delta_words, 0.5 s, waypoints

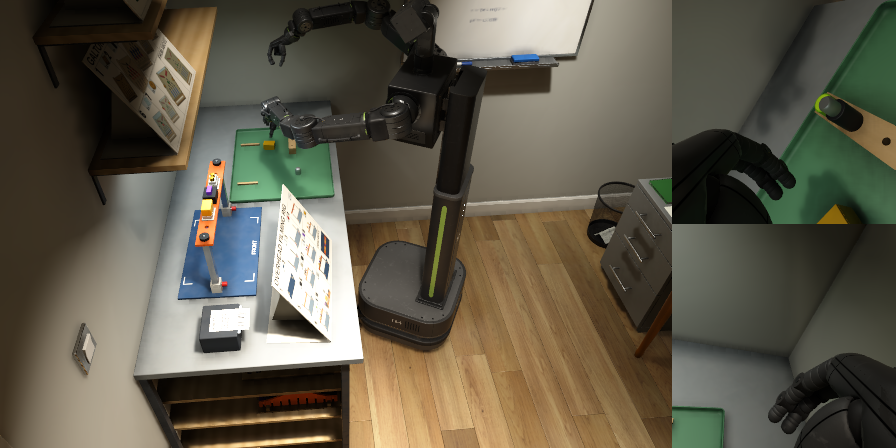R -254 1053 2033, -13 96 -25, -89 0 46, 24, tips 13 21 105, 20 57 105, 5 58 105, -8 33 55, -18 33 50. L -286 1297 1913, -23 97 1, -3 0 -100, 43, tips 12 -12 104, 20 -67 106, 5 -67 105, -8 -34 55, -18 -33 50. Base. Camera 1386, -1 69 72, 100 2 0

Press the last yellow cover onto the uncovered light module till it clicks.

R right 0 open 1t500500500m500500500r500500499l500500500 L left 10 down 38 away 2 cw 1 tipleft 1 open 1t500500500i500500500r500500500l500500500 B500500500
